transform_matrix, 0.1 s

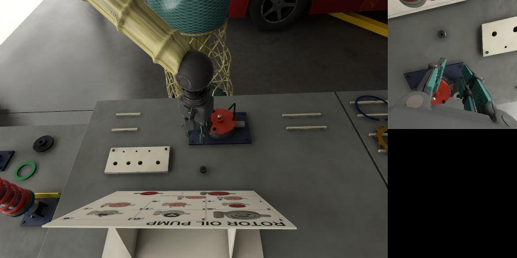R 745 -336 107, -1 0 -100, -80 -60 1, 38. Base. Camera 1091 -475 632, -55 20 -81, 42 91 -6
matrix: 0.599 -0.800 -0.013 0.745 -0.800 -0.600 0.003 -0.336 -0.010 0.009 -1.000 0.107; gripper: 0.038
base: 0.000 0.000 0.000

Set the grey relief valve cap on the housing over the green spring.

matrix: 0.654 -0.757 -0.002 0.788 -0.757 -0.654 -0.004 -0.348 0.001 0.004 -1.000 0.084
base: 0.000 0.000 -0.001
